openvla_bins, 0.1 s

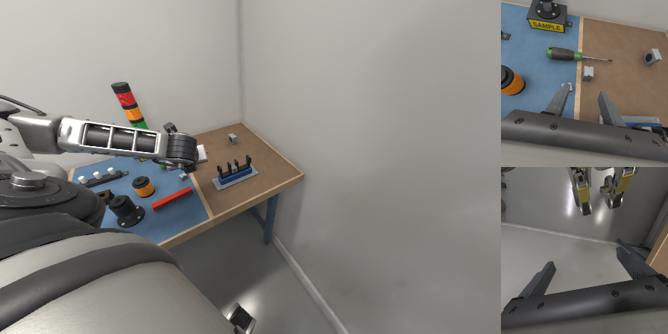R 239 113 85, 0 74 67, -82 -38 43, 110. L -210 -16 577, -27 12 96, 92 -26 29, 52. Base. Head 35 42. Camera 468, 0 -74 -67

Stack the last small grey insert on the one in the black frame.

128 128 128 128 128 128 255 122 133 131 127 114 115 121 128 128 128 128 128
